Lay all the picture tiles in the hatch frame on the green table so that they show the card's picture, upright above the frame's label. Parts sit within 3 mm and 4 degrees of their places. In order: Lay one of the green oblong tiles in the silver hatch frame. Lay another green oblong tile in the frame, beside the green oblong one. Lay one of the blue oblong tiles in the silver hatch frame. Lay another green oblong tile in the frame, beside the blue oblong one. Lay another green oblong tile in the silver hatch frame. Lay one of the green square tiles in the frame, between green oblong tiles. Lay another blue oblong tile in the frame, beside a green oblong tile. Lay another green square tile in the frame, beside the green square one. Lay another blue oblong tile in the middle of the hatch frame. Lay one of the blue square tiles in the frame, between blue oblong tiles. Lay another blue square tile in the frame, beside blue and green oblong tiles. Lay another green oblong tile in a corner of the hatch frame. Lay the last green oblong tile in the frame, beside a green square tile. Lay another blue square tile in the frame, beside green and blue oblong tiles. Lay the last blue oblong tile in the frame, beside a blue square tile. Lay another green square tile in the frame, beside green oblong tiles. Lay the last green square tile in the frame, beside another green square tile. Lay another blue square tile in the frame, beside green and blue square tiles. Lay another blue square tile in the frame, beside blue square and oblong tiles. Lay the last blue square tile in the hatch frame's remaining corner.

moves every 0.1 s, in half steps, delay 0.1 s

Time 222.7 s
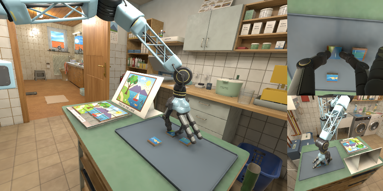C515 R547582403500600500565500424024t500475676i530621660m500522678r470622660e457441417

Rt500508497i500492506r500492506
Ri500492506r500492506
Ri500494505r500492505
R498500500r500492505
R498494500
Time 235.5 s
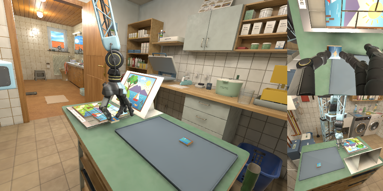C515 R464571412500600500574500568024t500475676i530595676m500522678r470596676e427392402

R410508546500498500500
R410510546
R411512543500498502500
R424512537
R443512529500498500500
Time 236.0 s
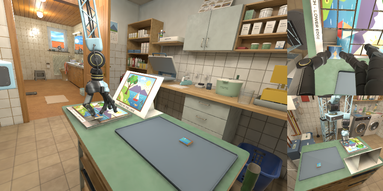C515 R439574424500600500573500569024t500475676i530595676m500522678r470596676e416392412

R461512518
R476508511
R491504504500500502500
hold
hold
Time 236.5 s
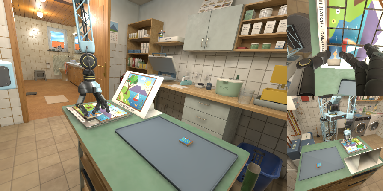C515 R432576428500600500572500569024t500475676i530595676m500522678r470596676e414393415

hold
R500506502
R502512502
R502516500
R500514500
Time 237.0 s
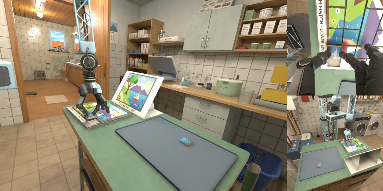C515 R432578428500600500572500569024t500475676i530595676m500522678r470596676e416395416

R498510498
R500506500r500499500
Rt500504498i500508496m500492497r500507496
Rt500499500i500517491m500500499r500517490
R500502500t500496500i500525485m500505500r500521487
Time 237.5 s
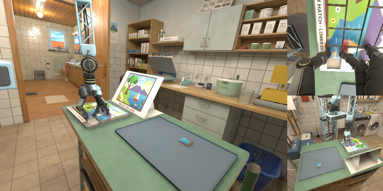C515 R432580428500600500572500569024t500475676i530598675m500522678r470598675e417396416

Rt500496500i500517489m500506500r500520487
Rt500496500i500515489r500515488
Rt500498500m500502500
hold
Rr500503497
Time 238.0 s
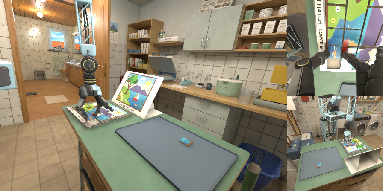C515 R432580428500600500572500569033t500471676i530623658m500527678r470620661e418396416

Rr500503497
Rr500503497
R500498500
R500490500r500503497
R503482497r500503497
R525474491r500503497
R550470483r500504496e490480484
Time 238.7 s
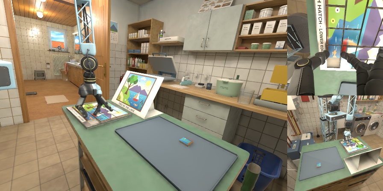C515 R433577428500600500572500569033t500471676i530624657m500527678r470616664e416394414

R584470474500502500500e507484476
R609472467r500506495
R624478459500502500500
R626484459
R624490459500502498500r500505496
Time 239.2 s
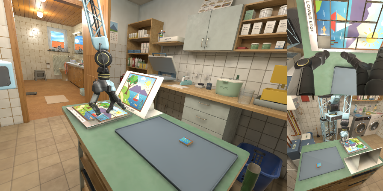C515 R459570419500600500573500568033t500471676i530624657m500527678r470617663e424392406

R625494461r500505496
R625494461500504500500r500505496
R624496459r500505496
R626500459500502498500
R626502459500502498500e554538486
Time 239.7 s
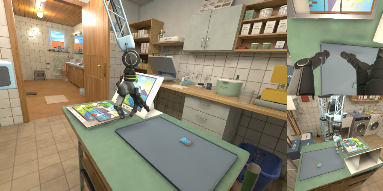C515 R493569409499600500575500567033t500471676i530624657m500527678r470623658e439399399

R625504461
R625506461500502498500r500502498
R624508459
R624510459502502498500
R624514459502504498500
